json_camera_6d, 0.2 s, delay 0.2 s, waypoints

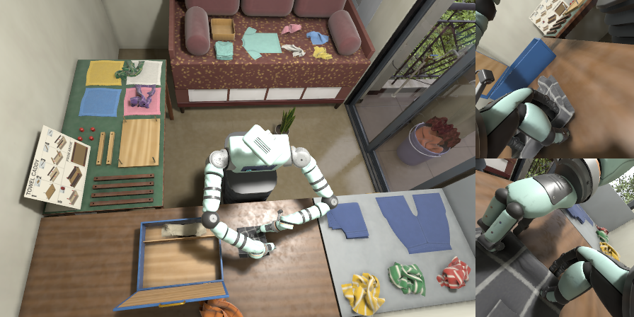R 168 519 1519, -10 45 89, 97 -14 18, 28, tips 13 19 104, 18 59 105, 4 59 105. L 147 428 1563, -12 45 88, 97 -13 20, 28, tips 13 -19 104, 18 -59 106, 3 -60 105. Base. Camera 1580, 9 -45 -89
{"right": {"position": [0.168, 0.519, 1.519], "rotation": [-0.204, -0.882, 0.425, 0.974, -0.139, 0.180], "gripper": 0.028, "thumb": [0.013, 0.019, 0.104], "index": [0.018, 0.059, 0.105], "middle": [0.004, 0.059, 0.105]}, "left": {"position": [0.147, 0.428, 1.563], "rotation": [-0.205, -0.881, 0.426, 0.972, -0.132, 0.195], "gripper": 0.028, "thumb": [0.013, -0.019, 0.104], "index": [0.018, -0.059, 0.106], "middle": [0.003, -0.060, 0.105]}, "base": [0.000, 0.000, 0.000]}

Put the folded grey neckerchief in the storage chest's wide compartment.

{"right": {"position": [0.164, 0.520, 1.520], "rotation": [-0.190, -0.884, 0.428, 0.977, -0.128, 0.170], "gripper": 0.015, "thumb": [0.013, 0.025, 0.104], "index": [0.018, 0.053, 0.105], "middle": [0.004, 0.051, 0.105]}, "left": {"position": [0.143, 0.430, 1.563], "rotation": [-0.205, -0.881, 0.426, 0.972, -0.133, 0.192], "gripper": 0.003, "thumb": [0.013, -0.026, 0.104], "index": [0.018, -0.050, 0.106], "middle": [0.003, -0.052, 0.105]}, "base": [0.000, 0.001, 0.000]}
